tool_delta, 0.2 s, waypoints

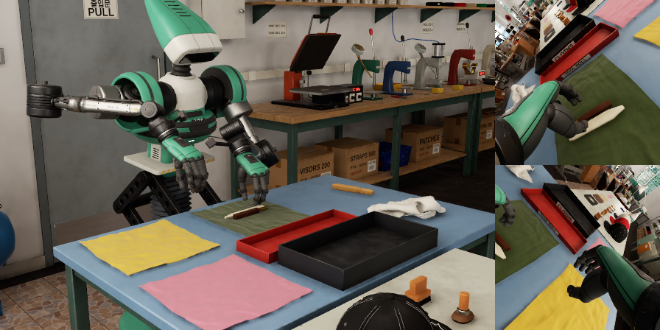R -156 408 1471, 0 100 0, 86 0 -51, 40, tips 15 20 124, 21 74 126, 4 74 126, -12 75 122, -27 77 109. L 6 500 1653, -1 100 -1, -66 0 75, 42, tips 15 -19 124, 24 -76 126, 7 -75 126, -10 -40 66, -21 -39 60. Base. Camera 555, 0 23 97, 100 1 0

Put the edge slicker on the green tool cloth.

R500500500500500500501t500500500i500500500m500500500r500500500l500500500 L493500499500500501504t500502500i500498500m499497500r500500500l500500500
